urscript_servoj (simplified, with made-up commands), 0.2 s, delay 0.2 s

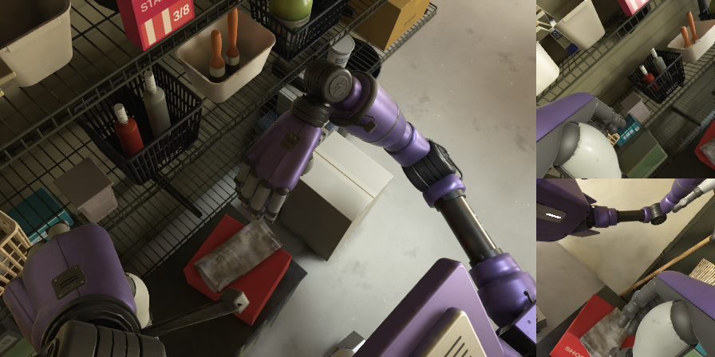R joints 99 22 -42 85 113 -97 -38, 725 -74 959, -7 21 -98, -31 92 22, 40, tips 26 48 218, 37 115 219, 7 115 219, -22 116 212, -48 119 191. L joints 154 41 -71 90 97 -115 51, 642 330 1288, 0 0 -100, -100 0 0, 168, tips 26 19 216, 37 -182 218, 7 -183 219, -22 -184 213, -49 -181 180. Torso joints 132. Camera 409 283 1994, 33 -33 -88, -60 -79 7
right: servoj([1.7332, 0.3863, -0.7304, 1.4839, 1.9749, -1.7010, -0.6624])
right: rq_move(194)
right: set_thumb([0.026, 0.048, 0.218])
right: set_index([0.037, 0.115, 0.219])
right: set_middle([0.007, 0.115, 0.219])
right: set_ring([-0.022, 0.116, 0.212])
right: set_little([-0.048, 0.119, 0.191])
left: servoj([2.6958, 0.7202, -1.2376, 1.5708, 1.6952, -2.0057, 0.8970])
left: rq_move(0)
left: set_thumb([0.026, 0.019, 0.216])
left: set_index([0.037, -0.182, 0.218])
left: set_middle([0.007, -0.183, 0.219])
left: set_ring([-0.022, -0.184, 0.213])
left: set_little([-0.049, -0.181, 0.180])
set_torso([0.132])

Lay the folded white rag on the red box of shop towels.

right: servoj([1.7465, 0.3833, -0.7295, 1.4778, 1.9747, -1.7090, -0.6558])
right: set_thumb([0.026, 0.048, 0.217])
right: set_ring([-0.022, 0.116, 0.213])
left: servoj([2.6968, 0.7193, -1.2369, 1.5691, 1.6956, -2.0060, 0.8967])
